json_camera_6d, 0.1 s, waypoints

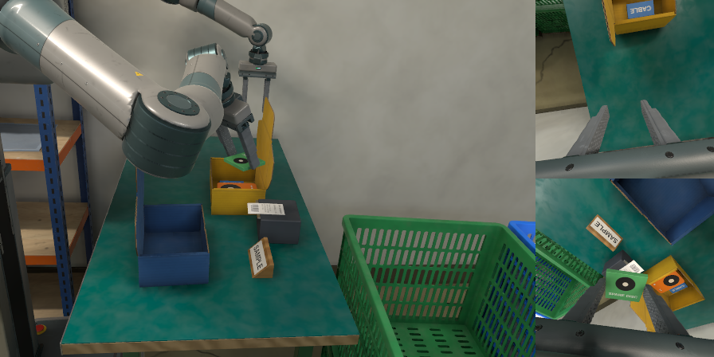R -60 -52 1102, 24 69 68, -71 -36 61, 71. L -49 -253 1670, -9 90 43, -99 -3 -15, 60. Base. Camera 695, 9 -90 -43
{"right": {"position": [-0.060, -0.052, 1.102], "rotation": [-0.668, 0.627, -0.401, -0.705, -0.361, 0.610], "gripper": 0.071}, "left": {"position": [-0.049, -0.253, 1.670], "rotation": [0.125, 0.435, -0.891, -0.988, -0.028, -0.153], "gripper": 0.060}, "base": [0.000, 0.000, 0.000]}

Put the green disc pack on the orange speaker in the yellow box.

{"right": {"position": [-0.056, -0.129, 1.183], "rotation": [-0.842, 0.508, -0.182, -0.425, -0.417, 0.804], "gripper": 0.067}, "left": {"position": [-0.049, -0.253, 1.670], "rotation": [0.124, 0.437, -0.891, -0.988, -0.024, -0.150], "gripper": 0.060}, "base": [0.000, 0.000, 0.001]}
